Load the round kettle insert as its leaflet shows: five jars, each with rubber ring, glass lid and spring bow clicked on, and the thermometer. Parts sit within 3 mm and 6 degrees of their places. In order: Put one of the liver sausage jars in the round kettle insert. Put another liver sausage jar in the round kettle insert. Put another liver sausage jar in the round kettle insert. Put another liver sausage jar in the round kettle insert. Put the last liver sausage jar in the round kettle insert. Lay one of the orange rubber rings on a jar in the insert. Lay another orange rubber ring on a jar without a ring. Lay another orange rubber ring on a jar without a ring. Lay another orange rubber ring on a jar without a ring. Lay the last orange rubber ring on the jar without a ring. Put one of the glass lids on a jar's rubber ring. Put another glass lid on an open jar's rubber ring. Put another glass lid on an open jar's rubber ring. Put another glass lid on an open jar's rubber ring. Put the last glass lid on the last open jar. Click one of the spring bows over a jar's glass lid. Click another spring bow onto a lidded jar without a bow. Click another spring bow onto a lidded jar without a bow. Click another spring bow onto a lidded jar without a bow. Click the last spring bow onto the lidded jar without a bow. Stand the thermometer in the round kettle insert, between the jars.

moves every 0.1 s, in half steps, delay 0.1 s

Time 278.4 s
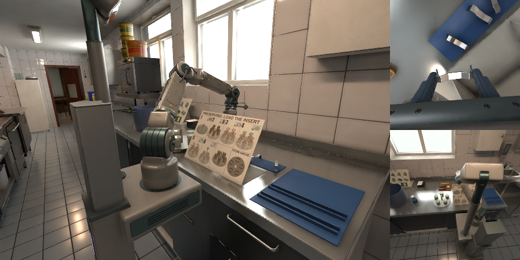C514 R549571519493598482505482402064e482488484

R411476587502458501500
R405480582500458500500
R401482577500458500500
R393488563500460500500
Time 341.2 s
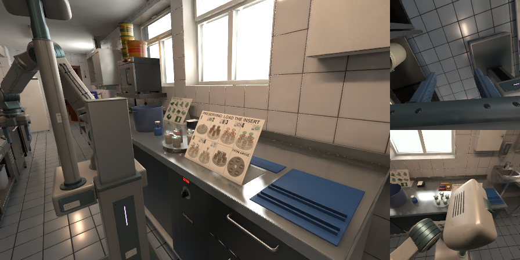C514 R273565473500600500590500543066e349465450

B515502514
B507502506
hold
hold
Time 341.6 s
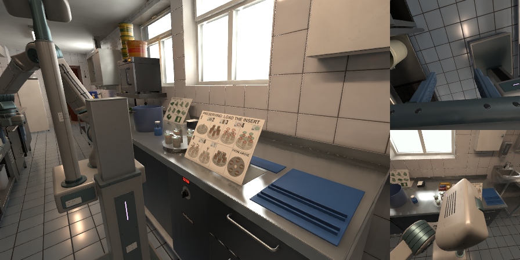C514 R269565473500600500588500547066e345465453

hold
hold
hold
hold
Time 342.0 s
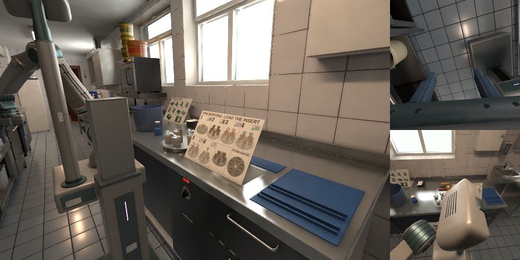C514 R269565473500600500588500547066e345465453

hold
hold
hold
R511500513500502500500 B500500500
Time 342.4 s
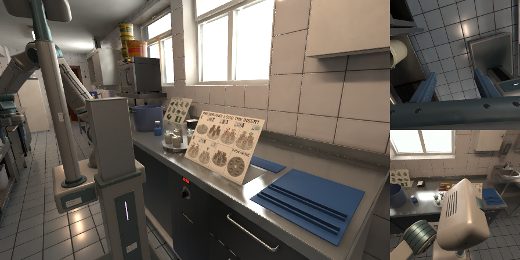C514 R269565472500600500588500547066e345465453

R523502527498502499500
R542504555495504497500
R556508579491506495500
R566512598487508495500
